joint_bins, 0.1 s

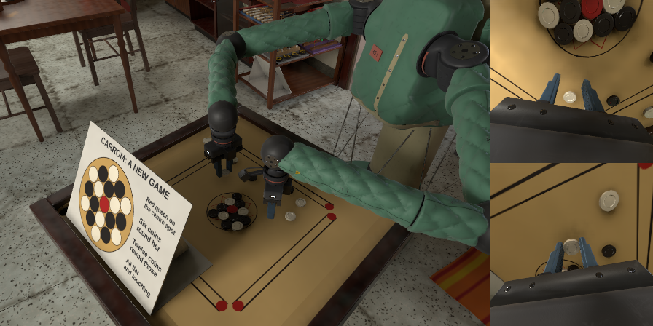R joints 80 15 -84 86 -101 93 -35, 805 116 40, 0 -1 -100, -96 -26 0, 30. L joints 68 57 -70 110 78 -95 18, 732 315 39, 1 0 -100, -53 -85 0, 42. Torso joints 460. Base. Camera 1083 917 819, -30 -69 -66, -92 38 2

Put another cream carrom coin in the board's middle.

128 122 128 120 129 127 118 53 125 133 129 134 128 130 135 97 128 128 128 128
